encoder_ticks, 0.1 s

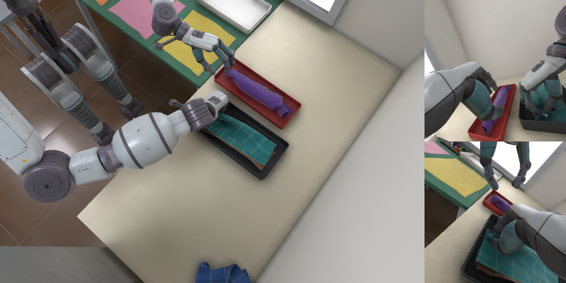R joints 47 15 -70 92 61 -60 -30, 484 217 30, -1 2 -100, -4 100 2, 0, tips 22 51 150, 30 70 153, 6 73 152. L joints -26 55 -17 136 -43 -60 104, 418 328 135, 59 0 -81, -73 -41 -54, 44, tips 22 -26 153, 30 -90 155, 6 -91 154. Torso joints 569. Base. Camera 784 -165 1047, -21 27 -94, 78 63 0
2583,2215,1248,3093,2743,1370,1707,0,22,51,150,30,70,153,6,73,152,1754,2671,1853,3596,1559,1371,3233,44,22,-26,153,30,-90,155,6,-91,154,569,0,0,2048

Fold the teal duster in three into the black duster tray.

2583,2216,1246,3094,2738,1368,1710,0,22,52,150,30,68,152,6,73,153,1754,2671,1853,3596,1559,1371,3233,44,22,-26,153,30,-90,155,6,-91,154,569,0,0,2048
